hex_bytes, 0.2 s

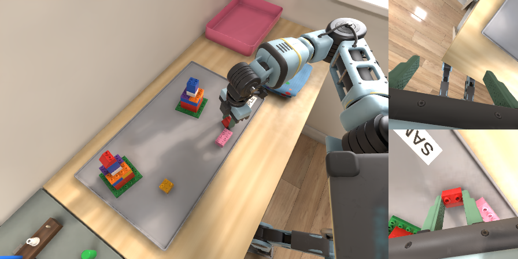R 150 627 409, -1 100 1, 45 1 -89, 30. L -25 407 -103, 0 100 0, 24 0 97, 110. Base. Camera 1431, 4 86 51, 100 -4 0

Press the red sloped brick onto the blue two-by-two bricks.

7E87D77177FF801772D07800800800800800800000800800800
